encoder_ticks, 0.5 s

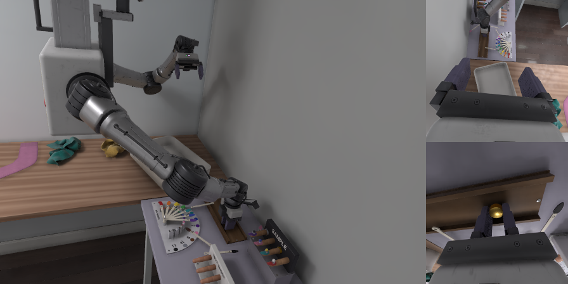R joints 60 48 -92 77 74 -62 33, 529 -361 824, 0 0 -100, 0 -100 0, 23. L joints 63 30 -30 114 -78 89 -19, 453 83 1306, -4 -80 -60, -100 8 -4, 94. Torso joints 435. Base. Camera 49 -1103 1614, 39 81 -45, 92 -36 14
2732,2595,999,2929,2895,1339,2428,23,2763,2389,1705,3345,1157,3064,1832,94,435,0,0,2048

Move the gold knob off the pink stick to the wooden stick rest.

2733,2597,999,2930,2895,1338,2429,38,2763,2389,1705,3345,1157,3064,1832,94,435,0,0,2048
